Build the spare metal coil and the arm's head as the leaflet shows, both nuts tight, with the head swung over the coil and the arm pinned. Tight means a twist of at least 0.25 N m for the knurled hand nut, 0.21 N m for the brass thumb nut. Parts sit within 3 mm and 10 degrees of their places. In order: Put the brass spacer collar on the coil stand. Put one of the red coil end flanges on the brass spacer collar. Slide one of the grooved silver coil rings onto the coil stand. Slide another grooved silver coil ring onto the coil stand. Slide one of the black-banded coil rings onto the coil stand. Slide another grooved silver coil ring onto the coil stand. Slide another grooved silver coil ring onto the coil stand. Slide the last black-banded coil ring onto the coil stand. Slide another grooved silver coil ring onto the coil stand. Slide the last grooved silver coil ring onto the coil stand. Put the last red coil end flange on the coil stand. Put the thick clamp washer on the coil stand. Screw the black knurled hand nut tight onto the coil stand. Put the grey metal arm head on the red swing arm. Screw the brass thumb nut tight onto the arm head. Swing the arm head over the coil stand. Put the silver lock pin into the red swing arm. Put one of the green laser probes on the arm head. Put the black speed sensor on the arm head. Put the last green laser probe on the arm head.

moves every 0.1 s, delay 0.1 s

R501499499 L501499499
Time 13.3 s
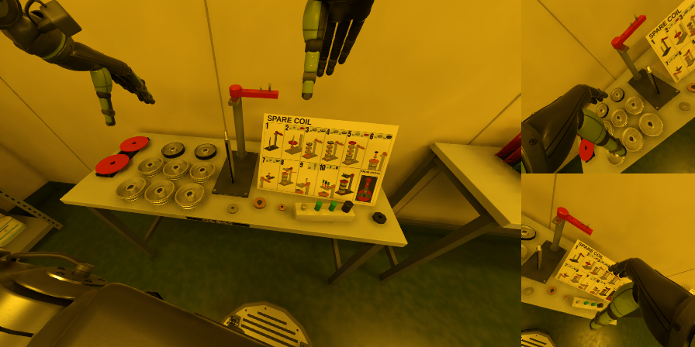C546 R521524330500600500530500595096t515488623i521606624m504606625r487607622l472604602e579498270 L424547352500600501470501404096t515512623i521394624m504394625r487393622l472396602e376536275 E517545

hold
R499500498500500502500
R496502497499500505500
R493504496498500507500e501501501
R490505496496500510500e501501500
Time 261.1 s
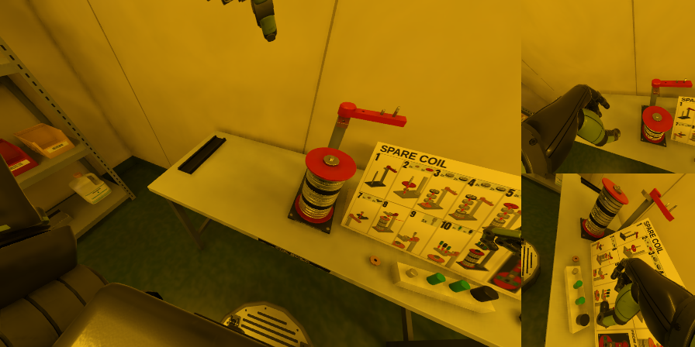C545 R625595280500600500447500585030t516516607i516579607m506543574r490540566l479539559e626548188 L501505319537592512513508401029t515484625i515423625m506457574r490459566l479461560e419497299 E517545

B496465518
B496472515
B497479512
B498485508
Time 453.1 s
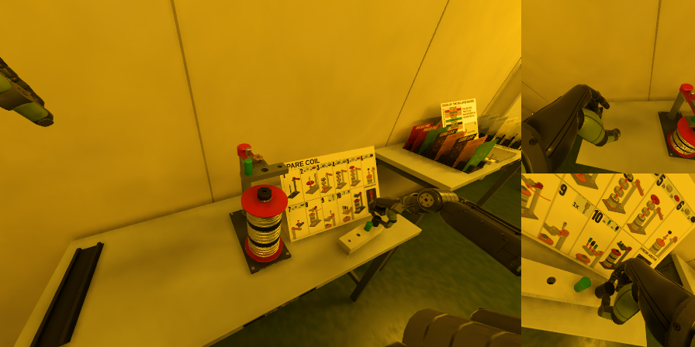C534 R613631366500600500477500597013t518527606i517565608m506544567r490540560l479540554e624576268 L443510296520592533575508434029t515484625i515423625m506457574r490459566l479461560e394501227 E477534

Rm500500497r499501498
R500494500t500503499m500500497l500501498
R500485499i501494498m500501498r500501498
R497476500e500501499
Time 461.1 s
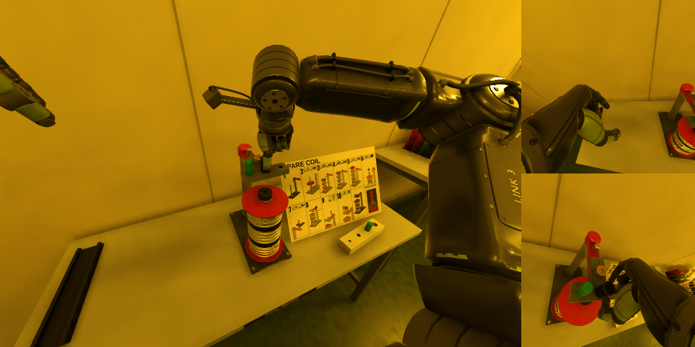C534 R504555346500600500511500599021t516522607i517571608m506544565r490542557l478541552e578518317 L443510297520592533575508434029t515484625i515423625m506457574r490459566l479461560e395501227 E477534

Rm500500506l500499503
Rm500500505r500500502l500500502
R500497499r500500502l500500502
R502490499m500500502
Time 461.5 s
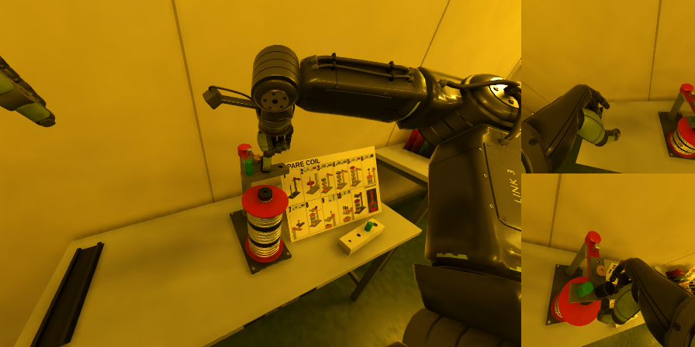C534 R504555346500600500511500599022t516521607i517572608m506543573r490540563l478539557e578518317 L443510297520592533575508434029t515484625i515423625m506457574r490459566l479461560e395501227 E477534

R505481499r500500502l501500502
R519486501r500500502
R535499504
R545512505l500500501
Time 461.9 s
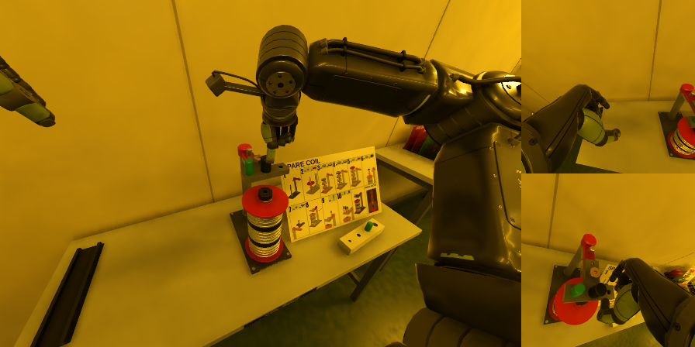C534 R511550346500600500511500599022t516521607i517572608m506543574r490540565l479539559e585520314 L443510297520592533575508434029t515484625i515423625m506457574r490459566l479461560e395501227 E477534

R546520505
R545524506e539529484
R543526505e537530481
R542527504e533533480
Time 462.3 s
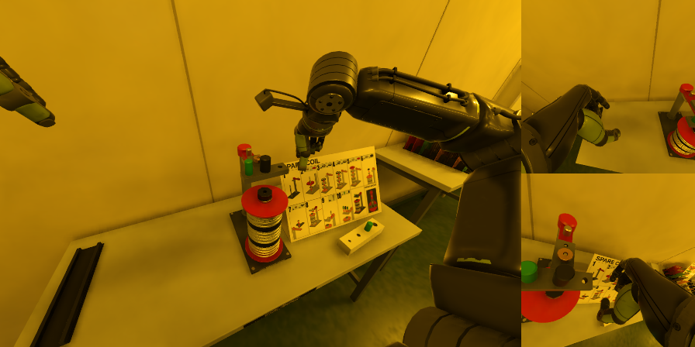C534 R530560349500600500511500599022t516521607i517572608m506543574r490541566l478539560e602533307 L443510297520592533575508434029t515484625i515423625m506457574r490459566l479461560e394501227 E477534

R541528505e531535478
R541528505
R541529505
R540529505
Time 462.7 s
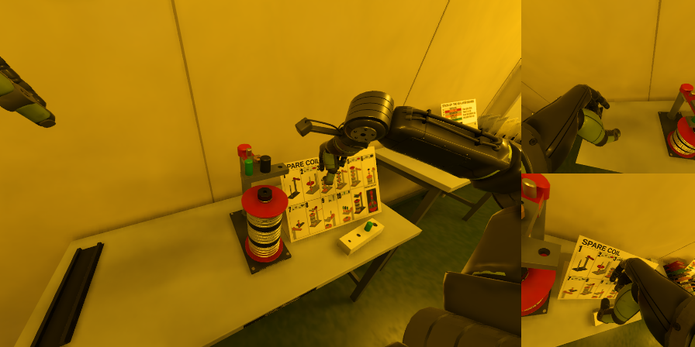C534 R549573352500600500511500599022t516521607i517572608m506543574r490541566l478539560e615550296 L443510297520592533575508434029t515484625i515423625m506457574r490459566l479461560e394501227 E477534

R540529505
R540529505
R539530505500501500500
R539530505e509526470
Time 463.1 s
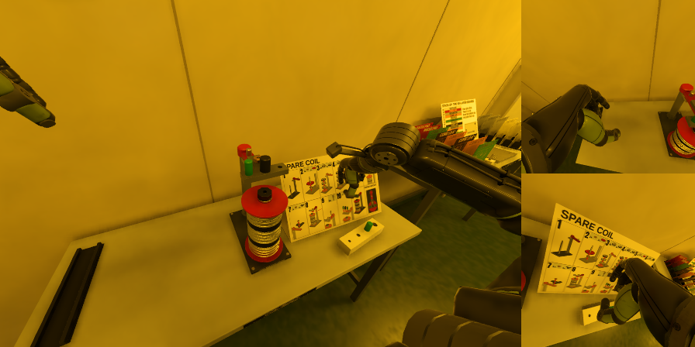C534 R565585354500600500511500599022t516521607i517572608m506543574r490541566l478539560e621560286 L443510297520592533575508434029t515484625i515423625m506457574r490459566l479461560e394501227 E477534

R539530505e507525471
R538531506e505519473
R538532506e504515474
R538532505e502514477
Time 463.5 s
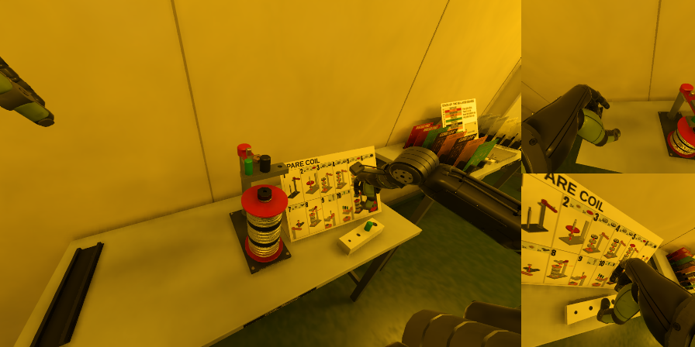C534 R585601357500600499512501599022t516521607i517572608m506543574r490541566l478539560e625571270 L443510297520592533575508434029t515484625i515423625m506457574r490459566l479461560e394501227 E477534

R537533505
R531535504
R524537503
R515532502e500505493
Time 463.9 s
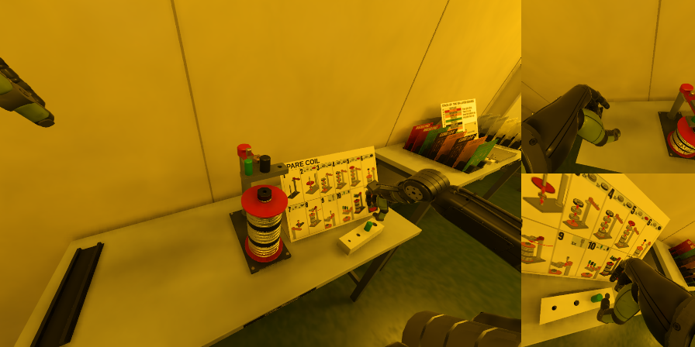C534 R600617359500600499512501599022t516521607i517572608m506543574r490541566l478539560e625574264 L443510297520592533575508434029t515484625i515423625m506457574r490459566l479461560e394501227 E477534

R505523501e499505498
R500512500
hold
hold
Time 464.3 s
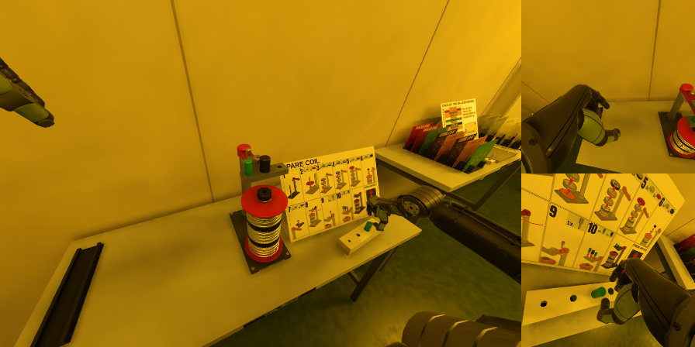C534 R603626360500600500512500599022t516521607i517572608m506543574r490541566l478539560e625575263 L443510296520592533575508434029t515484625i515423625m506457574r490459566l479461560e394501227 E477534

hold
R499499500
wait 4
R498499500
R497499501
hold
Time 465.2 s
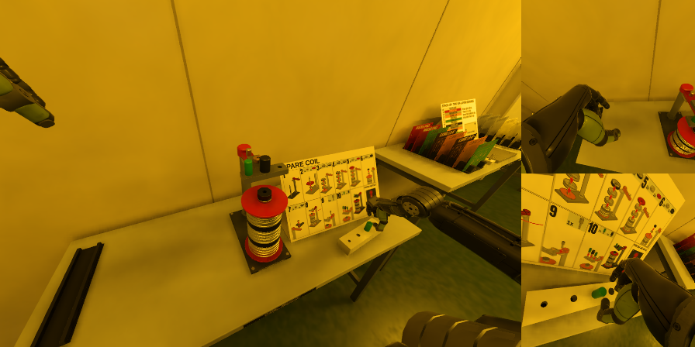C534 R603626360500600500512500599022t516521607i517572608m506543574r490541566l478539560e625575263 L443510297520592533575508434029t515484625i515423625m506457574r490459566l479461560e394501227 E477534

hold
hold
R499505499t500502499i500499499
R499512499t501504499i501496499m500500499r500500499l501500499
R500513499t500502499i500498499m500500501r501500500l501500500
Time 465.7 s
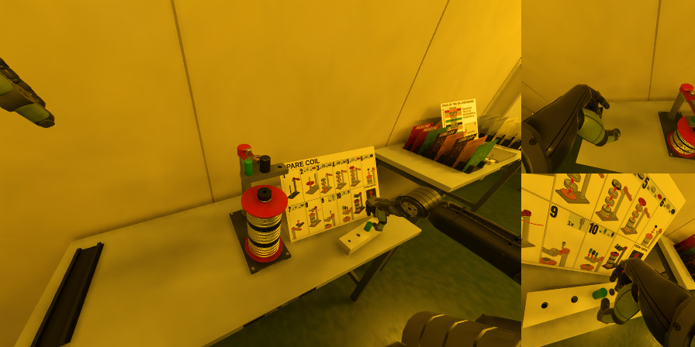C534 R603627360500600500512500599022t516521607i517572607m506543574r490541566l478539560e625575263 L443510297520592533575508434029t515484625i515423625m506457574r490459566l479461560e394501227 E477534

R499511499t500504499i500496499m500500498r500500499l500500498
R499506499t500499500i500501501m500500501r500500501l500500501
Rt500499501
Rl500500501
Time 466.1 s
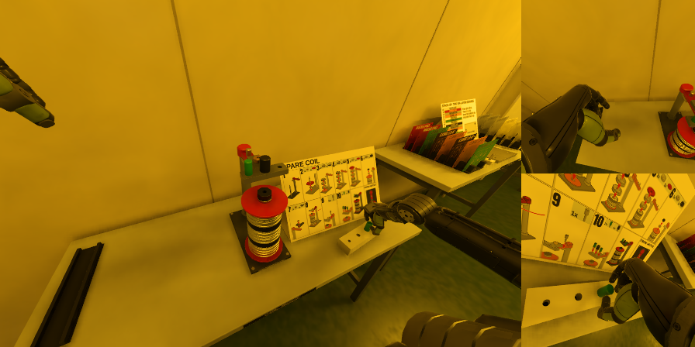C534 R603632359500600500512500599017t517524606i517569607m506543574r490540565l479539559e625575263 L443510297520592533575508434029t515484625i515423625m506457574r490459566l479461560e394501227 E477534

hold
Rt500505500i500495500
hold
Rt501505500
Ri501495500
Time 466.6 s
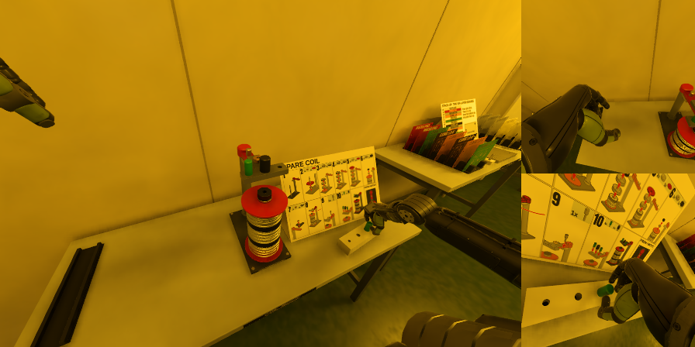C534 R603632359500600500512500599013t517527607i517566608m506543575r490541566l478539560e625575263 L443510297520592533575508434029t515484625i515423625m506457574r490459566l479461560e394501227 E477534

Ri501495500
Rt500501500i501495500
Rt500503500i500495500
Rt500499499i500499499
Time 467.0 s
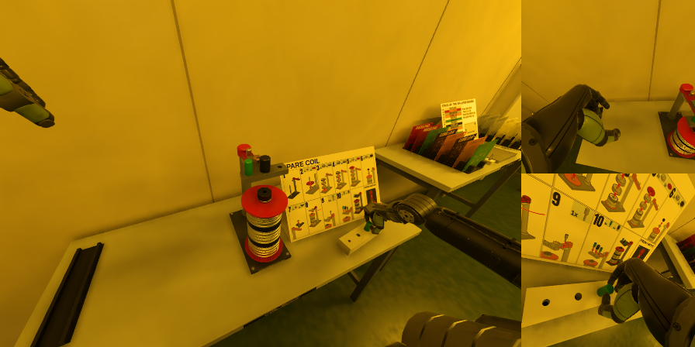C534 R603632359500600500512500599009t518529607i518562608m506543575r490541566l478539560e625575263 L443510297520592533575508434029t515484625i515423625m506457574r490459566l479461560e394501227 E477534

Rt500502498i500497498m500500499r500500499l501500499
Rt500505497i501495497m500500497r500500497l501500497
Rt501508497i501494497
Ri501494497m500500497r500500497l501500497
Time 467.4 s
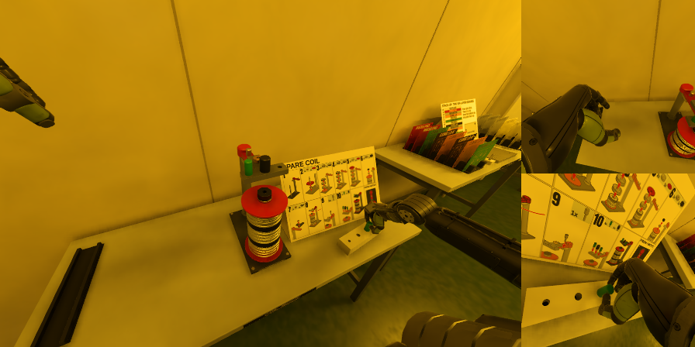C534 R603632359500600500512500599007t517530606i518561607m506544573r490541564l479539558e625575263 L443510297520592533575508434029t515484625i515423625m506457574r490459566l479461560e394501227 E477534

Rt501507497i502491496m500500497r500500497l501500497
Rm500500497
Rm500500497r500500497l500500498
Ri501491496m500500497r500501497l500500498
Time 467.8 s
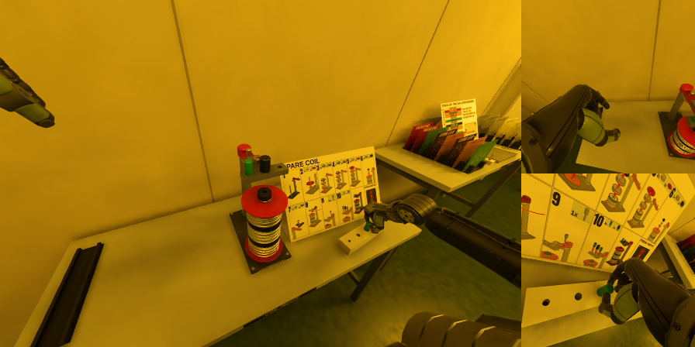C534 R603632359500600500512500599006t518531606i519561608m506544569r490540561l479539555e625575263 L443510297520592533575508434029t515484625i515423625m506457574r490459566l479461560e394501227 E477534

hold
R499497500t500506497m500500497r500501497l500501498
R499490500
R499481500m500500497r500501498
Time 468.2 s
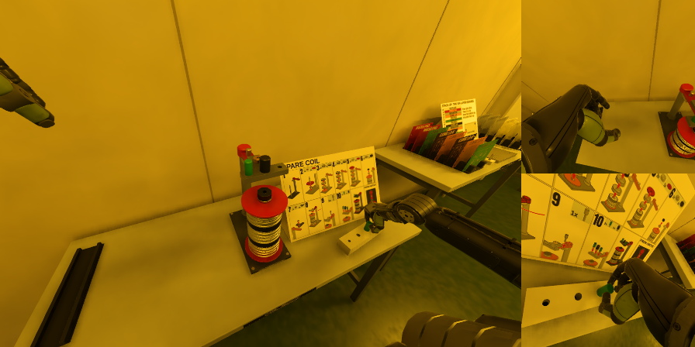C534 R603631359500600500512500599006t518531606i518561608m506544566r490541558l479540552e625575263 L443510297520592533575508434029t515484625i515423625m506457574r490459566l479461560e394501227 E477534

R497474499500499501500e500502498
R493469499500498501500m500501498r499501499l500501499e500502499
R485462498500497500500e500498504
R478456498500496499500e500495509
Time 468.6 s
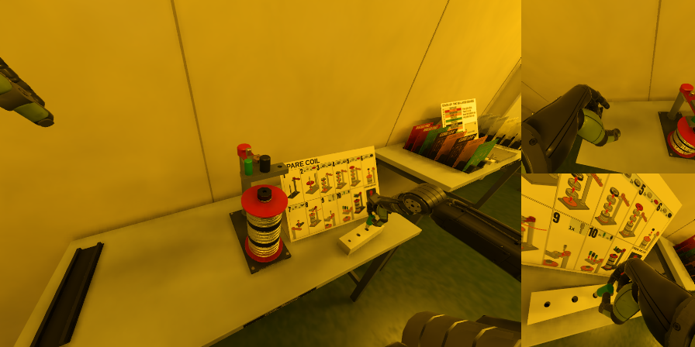C534 R601619359499600500510500599006t518531606i518561608m506544563r490542556l478541551e625574263 L443510297520592533575508434029t515484625i515423625m506457574r490459566l479461560e394501227 E477534

R473455498500496499500e499493515
R469457497500496500500e499491517
R468458497499496500500e498490521
R467459497499496500500e497487524
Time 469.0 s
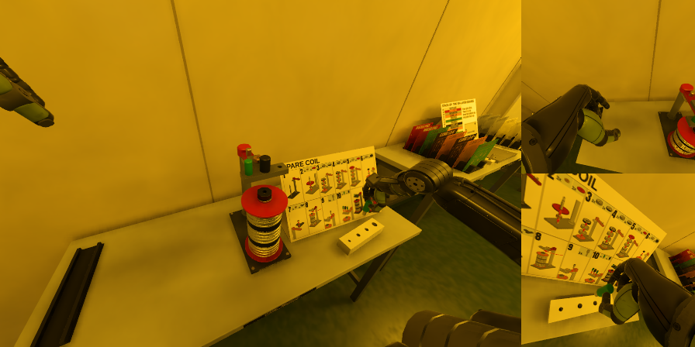C534 R590602358500600501505499600007t518531606i518561608m506545563r490542556l478541551e625572268 L443510296520592533575508434029t515484625i515423625m506457574r490459566l479461560e394501227 E477534

R466460497500495500500
R465461496500495500500
R464461496500496500500
R463463496499496500500
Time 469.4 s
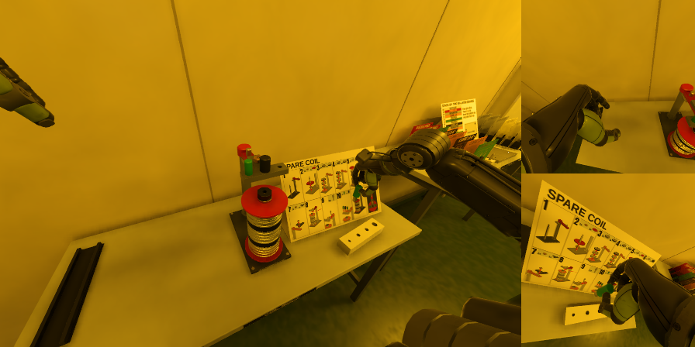C534 R574583357500600501497499600007t518531606i518561608m506545563r489542556l478541551e622563282 L443510297520592533575508434029t515484625i515423625m506457574r490459566l479461560e394501227 E477534

R462464496499496500500
R461464496500496500500
R460465495500496500500
R460467495500496500500
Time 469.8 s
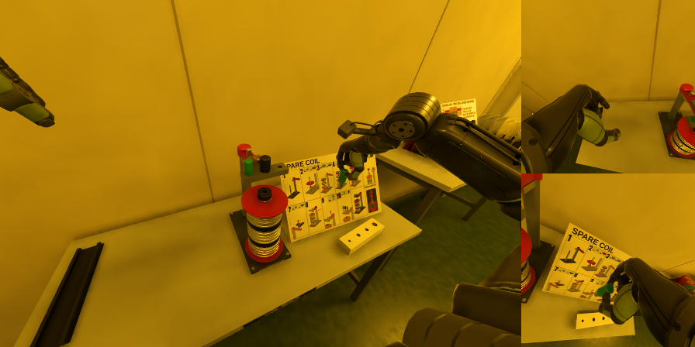C534 R557567355500600500491500600007t518531606i518561608m506545563r489542556l478541551e616550294 L443510297520592533575508434029t515484625i515423625m506457574r490459566l479461560e394501227 E477534

R459469496500495500500e480469523
R457470495500495500500e477466521
R456472495500496501500
R455476495500496501500
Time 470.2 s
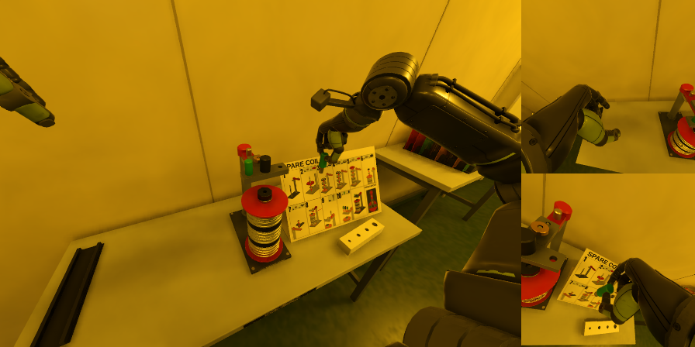C534 R538554353500600500484500599007t518531606i518561608m506545563r489542556l478541551e606536304 L443510297520592533575508434029t515484625i515423625m506457574r490459566l479461560e394501227 E477534

R454482494500496500500
R455487494500496500500
R465493496500497500500e477482510
R476496497
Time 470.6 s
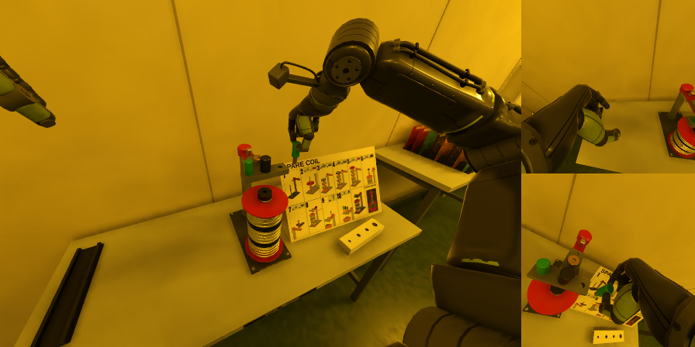C534 R519547351500600500478500598007t518531606i518561608m506545563r489542556l478541551e594526311 L443510297520592533575508434029t515484625i515423625m506457574r490459566l479461560e395501227 E477534

R489497497500499501500
Rt499506497i502490495r500501500l500501500
R501499499
hold
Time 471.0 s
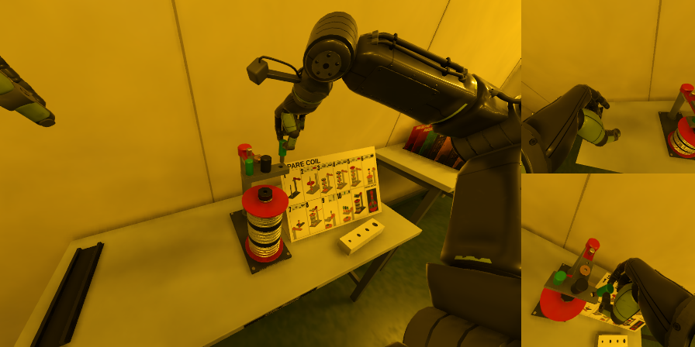C534 R515546350500600500477500597007t518531606i518561608m506545563r490543556l478542551e592524312 L443510297520592533575508434029t515484625i515423625m506457574r490459566l479461560e394501227 E477534

hold
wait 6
R500499498
hold
hold
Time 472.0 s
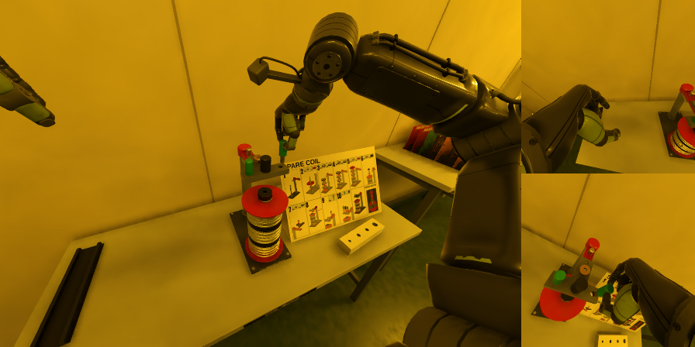C534 R515546350500600500477500597007t517531606i518561608m506545563r490543556l478542551e592525312 L443510297520592533575508434029t515484625i515423625m506457574r490459566l479461560e394501227 E477534

hold
R500500499
R498502499
R497504499
R497504498
R498504498
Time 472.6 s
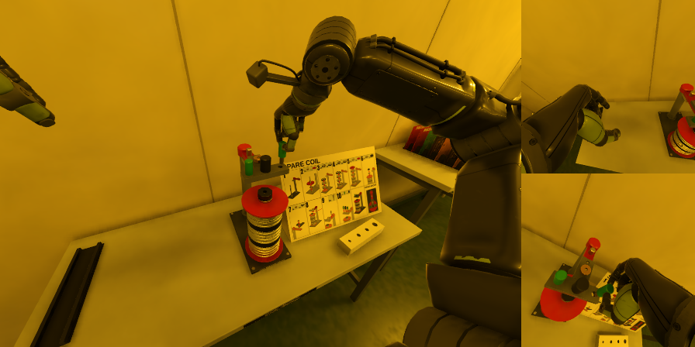C534 R514548350500600500477500597007t517531606i518561608m506545563r490543556l478542551e592525312 L443510297520592533575508434029t515484625i515423625m506457574r490459566l479461560e394501227 E477534

R499504499
R500504499
R500504499
R500504499
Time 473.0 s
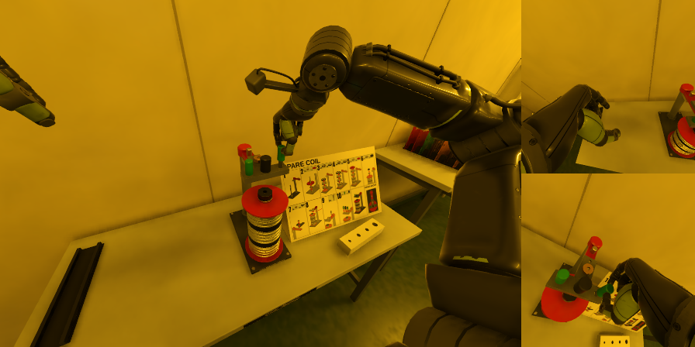C534 R514550350500600500477500597007t517531606i518561608m506545563r490543556l478542551e592526313 L443510297520592533575508434029t515484625i515423625m506457574r490459566l479461560e394501227 E477534

R500498499
R500498499
hold
hold
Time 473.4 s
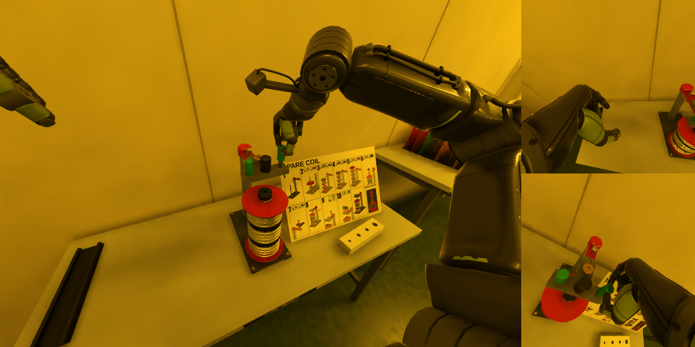C534 R514550350500600500477500597007t517531606i518561608m506545563r490543556l478542551e592526313 L443510297520592533575508434029t515484625i515423625m506457574r490459566l479461560e394501227 E477534

hold
hold
hold
R500500499
R500501499
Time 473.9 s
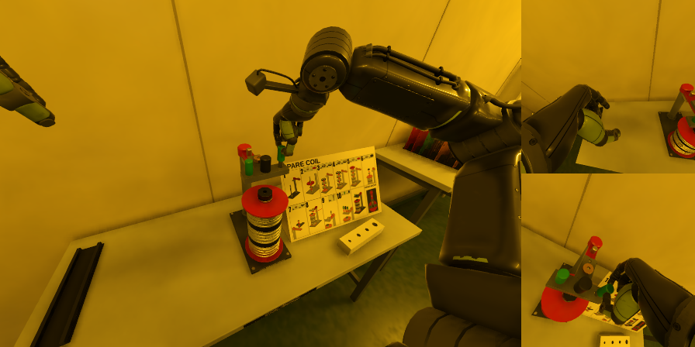C534 R514550350500600500477500597006t517531607i518561608m506545563r490543556l478542551e592526313 L443510297520592533575508434029t515484625i515423625m506457574r490459566l479461560e394501227 E477534

R500501499
R500501499
hold
R499501499
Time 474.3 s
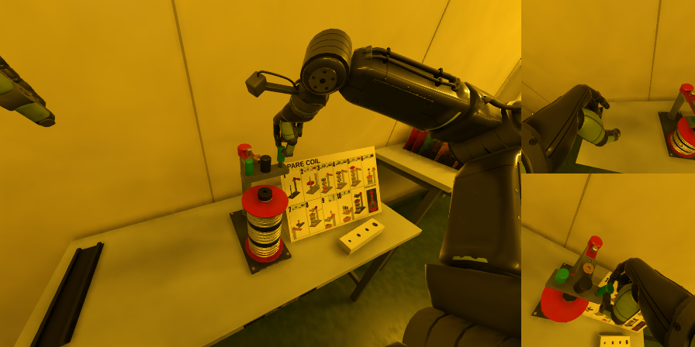C534 R514551350500600500477500597006t517531607i518561608m506545563r490543556l478542551e592526313 L443510297520592533575508434029t515484625i515423625m506457574r490459566l479461560e394501227 E477534

hold
R500500498
R500501498
hold
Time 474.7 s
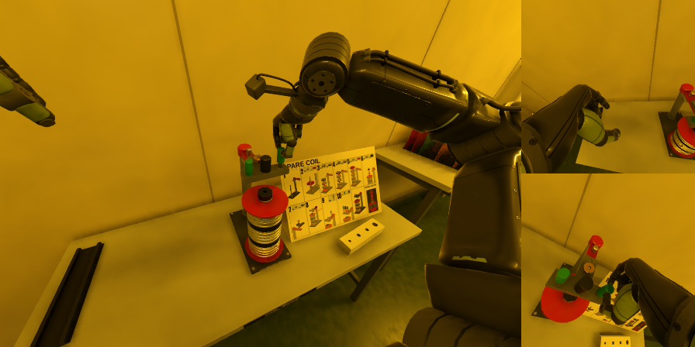C534 R514552350500600500477500597007t517531607i518561608m506545563r490543556l478542551e592527313 L443510297520592533575508434029t515484625i515423625m506457574r490459566l479461560e394501227 E477534

R500501499
R500501499
R500501498
R500501498
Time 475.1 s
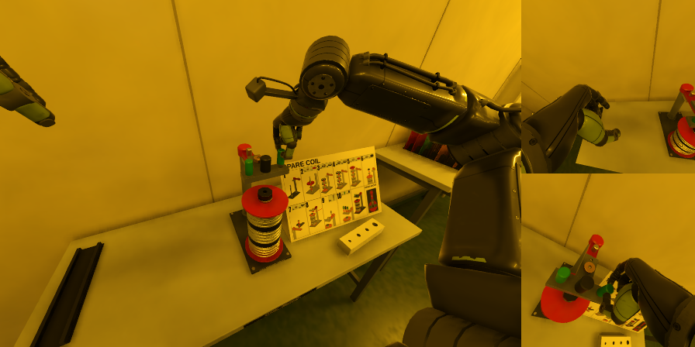C534 R514553350500600500477500597007t517531607i518561608m506545563r490543556l478542551e592527313 L443510297520592533575508434029t515484625i515423625m506457574r490459566l479461560e394501227 E477534

R500501498
R500501498
R500501499
R500501499
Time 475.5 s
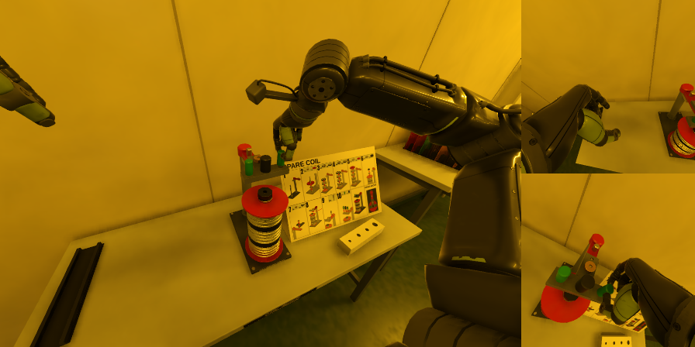C534 R514554350500600500477500597007t517531607i518561608m506545563r490543556l478542551e593528313 L443510297520592533575508434029t515484625i515423625m506457574r490459566l479461560e394501227 E477534

R500501498
R499501498
R499501499
R500501499
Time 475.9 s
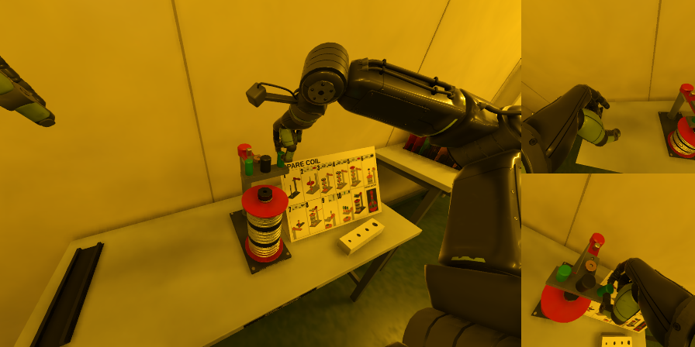C534 R514554350500600500477500597007t517531607i518561608m506545563r490543556l478542551e593528313 L443510297520592533575508434029t515484625i515423625m506457574r490459566l479461560e394501227 E477534

R500501498
R500501498
R500501499
R500501499
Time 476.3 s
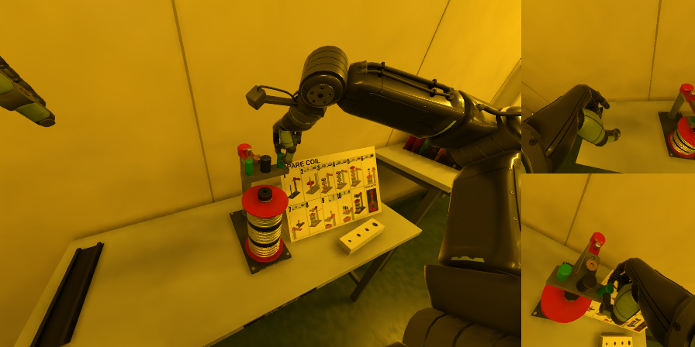C534 R514555350500600500477500597007t517531607i518561608m506545563r490543556l478542551e593528313 L443510297520592533575508434029t515484625i515423625m506457574r490459566l479461560e394501227 E477534

R500502498
hold
R500501499
R500499500t500505498i502490494
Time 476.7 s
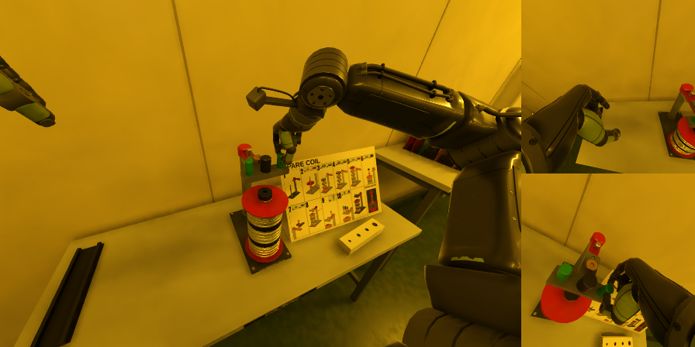C534 R514556350499600500477500597007t517531606i518561608m506545563r490543556l478542551e593529313 L443510297520592533575508434029t515484625i515423625m506457574r490459566l479461560e394501227 E477534

R500499499
hold
R501498498
hold
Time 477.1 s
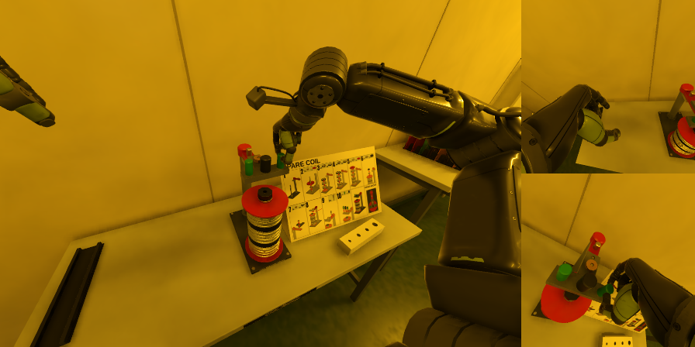C534 R514555350500600500477500597007t517531607i518561608m506545563r490543556l478542551e593528313 L443510297520592533575508434029t515484625i515423625m506457574r490459566l479461560e394501227 E477534

R499499498
R499501498
hold
R500502498
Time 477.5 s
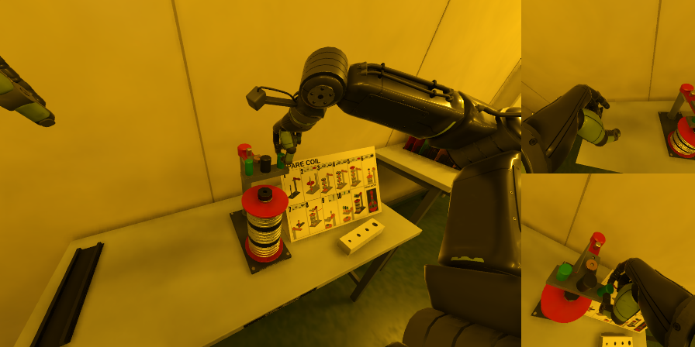C534 R514556350500600500477500597007t517531607i518561608m506545563r490543556l478542551e593529313 L443510297520592533575508434029t515484625i515423625m506457574r490459566l479461560e394501227 E477534

hold
R500502498
R500502499
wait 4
R500501499
hold
hold
hold
R500501498
R499500498
hold
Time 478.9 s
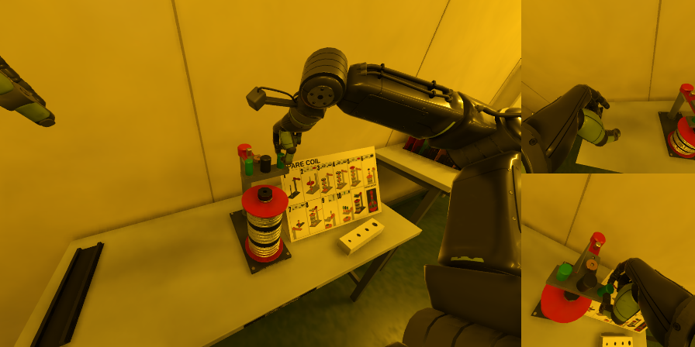C534 R514556350500600500477500597007t517531607i518561607m506545563r490543556l478542551e593529313 L443510297520592533575508434029t515484625i515423625m506457574r490459566l479461560e394501227 E477534

R499499498
R498498499
hold
R500498500
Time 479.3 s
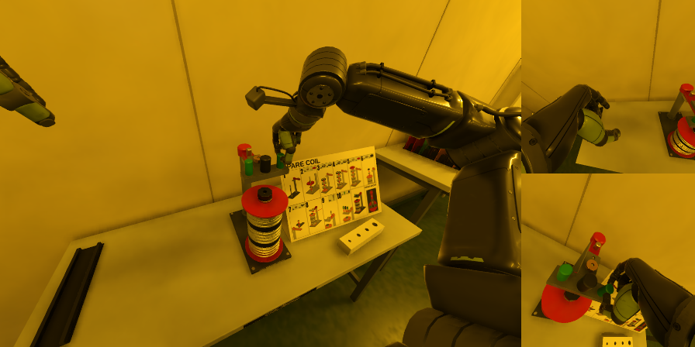C534 R513555350500600500477500597007t517531607i518561607m506545563r490543556l478542551e592528313 L443510297520592533575508434029t515484625i515423625m506457574r490459566l479461560e394501227 E477534

R501498501
hold
R500500499
R500501499
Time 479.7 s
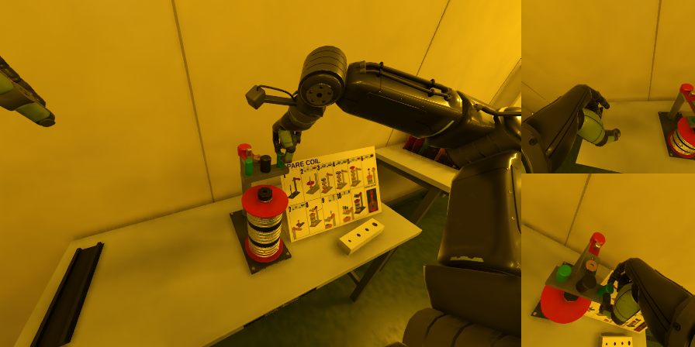C534 R514555351500600500477500597007t517531607i518561607m506545563r490543556l478542551e593529313 L443510297520592533575508434029t515484625i515423625m506457574r490459566l479461560e394501227 E477534

R500501499
R499502499
hold
R500501500
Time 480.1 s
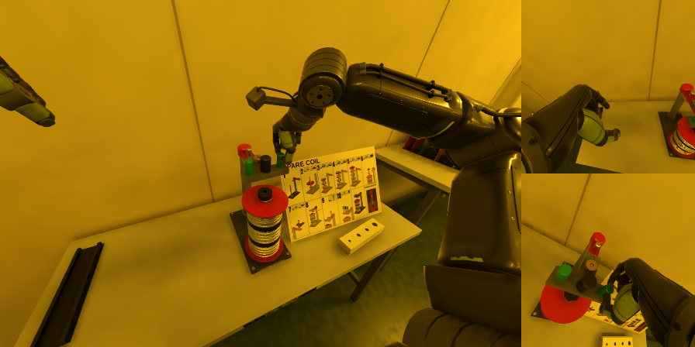C534 R514556351499600500477500597007t517531607i518561607m506545563r490543556l478542551e593529314 L443510297520592533575508434029t515484625i515423625m506457574r490459566l479461560e394501228 E477534

R501500500t501506497i501491496
hold
R501499499
R501498498
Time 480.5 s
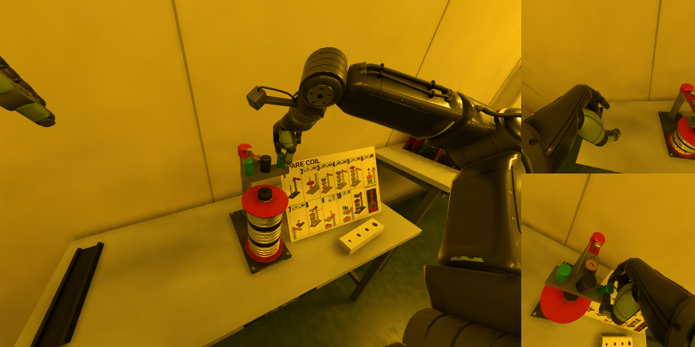C534 R514556351500600500477500597007t518531607i518561607m506545563r490543556l478542551e593529313 L443510297520592533575508434029t515484625i515423625m506457574r490459566l479461560e395501227 E477534

R502499498
R501500499
R500501499
hold
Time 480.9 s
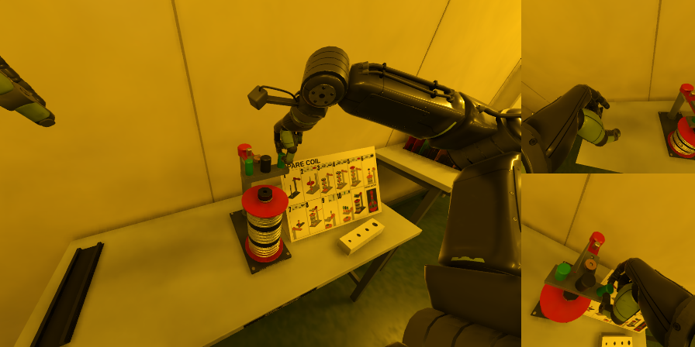C534 R515555351500600500477500597007t518531607i518561608m506545563r490543556l478542551e593529313 L443510297520592533575508434029t515484625i515423625m506457574r490459566l479461560e394501227 E477534

R500501498
R500500498
R500499498
R500499497
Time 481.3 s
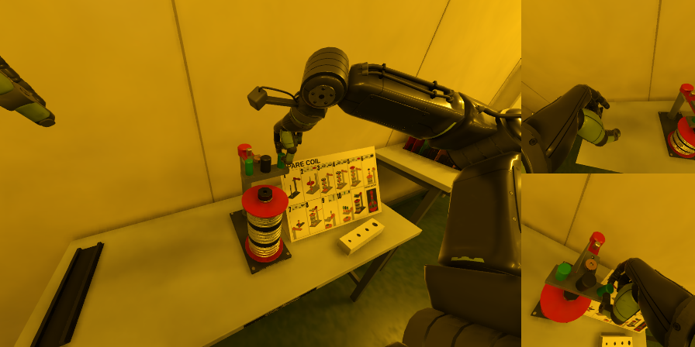C534 R514556350500600500477500597007t518531607i518561608m506545563r490543556l478542551e593529313 L443510297520592533575508434029t515484625i515423625m506457574r490459566l479461560e394501227 E477534

hold
R499498496
R499498498
R500500499
